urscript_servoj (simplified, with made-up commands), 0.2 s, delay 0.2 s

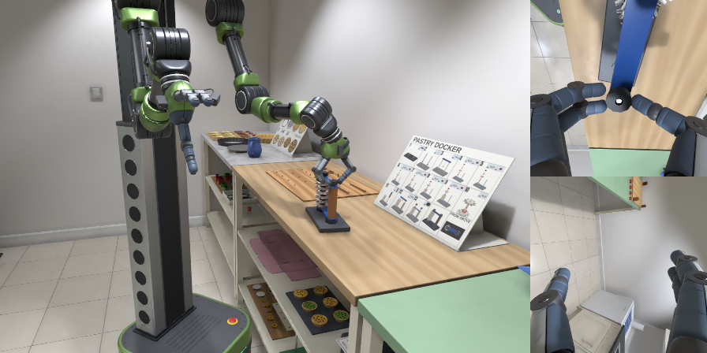R joints 35 9 121 0 -106 -1, 533 -537 374, 74 -50 -45, 37 -25 89, 126, tips 0 -75 146, 12 74 147, -12 74 147. L joints -26 25 68 -37 -79 -109, 615 28 149, 0 -1 -100, 74 67 -1, 28, tips 0 23 129, 12 -23 131, -12 -21 130. Torso joints 824. Base. Camera 966 -1069 482, -46 85 -26, 88 48 1
right: servoj([0.6141, 0.1525, 2.1095, 0.0038, -1.8569, -0.0123])
right: rq_move(0)
right: set_thumb([0.000, -0.075, 0.146])
right: set_index([0.012, 0.074, 0.147])
right: set_middle([-0.012, 0.074, 0.147])
left: servoj([-0.4562, 0.4351, 1.1936, -0.6430, -1.3756, -1.8984])
left: rq_move(199)
left: set_thumb([0.000, 0.023, 0.129])
left: set_index([0.012, -0.023, 0.131])
left: set_middle([-0.012, -0.021, 0.130])
set_torso([0.824])
set_base([0.000, 0.000, 0.0000])

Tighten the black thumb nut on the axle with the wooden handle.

right: servoj([0.6141, 0.1522, 2.1106, 0.0040, -1.8575, -0.0124])
left: servoj([-0.4425, 0.7073, 0.7354, -0.5649, -1.8565, -0.9762])
left: rq_move(197)
set_base([0.000, 0.000, 0.0001])
